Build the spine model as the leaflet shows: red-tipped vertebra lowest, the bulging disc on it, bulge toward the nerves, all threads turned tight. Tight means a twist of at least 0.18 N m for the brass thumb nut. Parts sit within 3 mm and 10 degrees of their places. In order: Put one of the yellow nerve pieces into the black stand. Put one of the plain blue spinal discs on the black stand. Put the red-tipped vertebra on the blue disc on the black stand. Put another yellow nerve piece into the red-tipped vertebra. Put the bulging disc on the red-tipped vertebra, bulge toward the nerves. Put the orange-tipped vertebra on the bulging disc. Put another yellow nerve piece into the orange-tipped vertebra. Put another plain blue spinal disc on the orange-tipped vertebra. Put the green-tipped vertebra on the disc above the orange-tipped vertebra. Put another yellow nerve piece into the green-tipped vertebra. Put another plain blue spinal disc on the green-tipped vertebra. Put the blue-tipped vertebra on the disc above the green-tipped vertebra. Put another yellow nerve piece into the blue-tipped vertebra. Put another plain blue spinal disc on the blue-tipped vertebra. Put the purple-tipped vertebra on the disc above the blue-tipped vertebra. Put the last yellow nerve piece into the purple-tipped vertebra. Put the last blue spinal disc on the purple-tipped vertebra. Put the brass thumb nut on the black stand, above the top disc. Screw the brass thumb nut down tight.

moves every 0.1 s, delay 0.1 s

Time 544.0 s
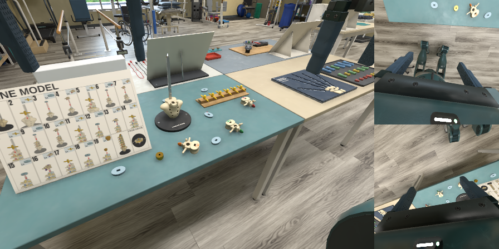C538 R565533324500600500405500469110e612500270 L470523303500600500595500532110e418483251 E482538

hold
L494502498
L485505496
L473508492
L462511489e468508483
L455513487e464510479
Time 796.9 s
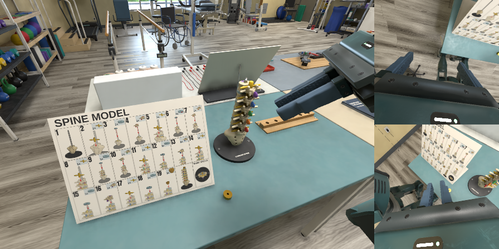C538 R536544308433572519527500596018e630534258 L403545283500600500595500532110e375513218 E482538

B484540499
B484540500
B484539500
B484538500
B484537500
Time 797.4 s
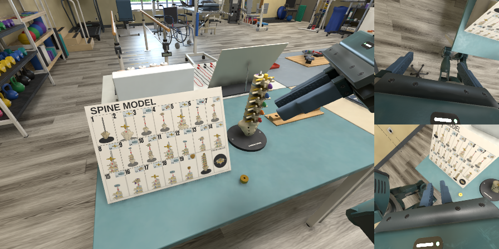C538 R536544308433572519527500596018e630534258 L403545283500600500595500532110e375513218 E482538

B485535500
B486533500
B488530500
B489526500
B491522500
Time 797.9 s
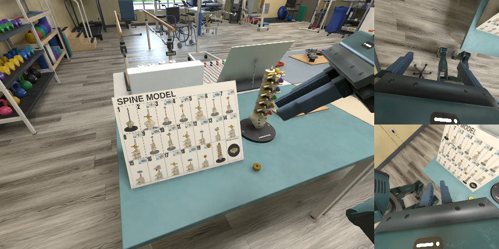C538 R536544308433572519527500596018e631534259 L404545283501600500595500532110e376513219 E482538

B492518500
B494514500
B496509499
B498505500
B500503500
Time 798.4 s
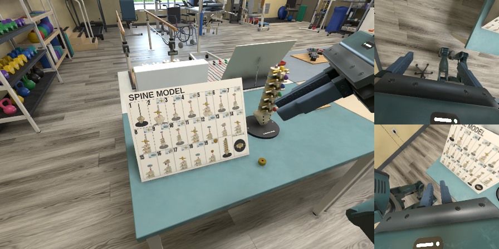C538 R536544308433572519527500596018e630534258 L404545283501600500595499532110e375513218 E482538

B502505500
B504509500
B506515500
B508519500
B509523500
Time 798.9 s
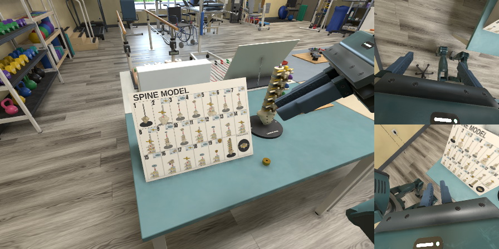C538 R536544308433572519527500596018e629534258 L403545283500600500595500532110e375513218 E482538

B511527500
B512531500
B513533501
B514536501
B515537500
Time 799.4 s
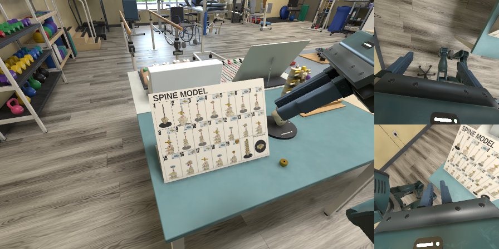C538 R536544308433572519527500596018e630534258 L403545283500600500595500532110e375513218 E482538

B516539500
B516539500
B516539501
B515539501
B515538500
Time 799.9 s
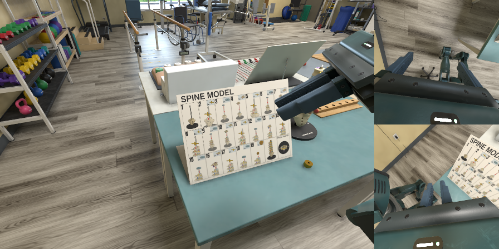C538 R536544308433572519527500596018e632534258 L403545283500600500595500532110e377513218 E482538

B514536500
B514534500
B513531501
B511528500
B510525500
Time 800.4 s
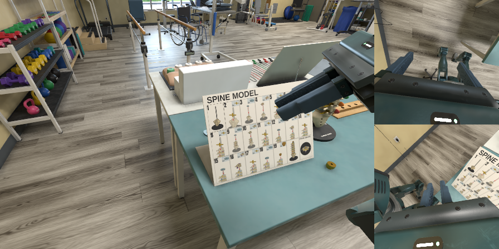C538 R536544308433572519527500596018e631534258 L404545283501600500595500532110e377513218 E482538

B508521500
B507516500
B504511500
B503507500
B502503500
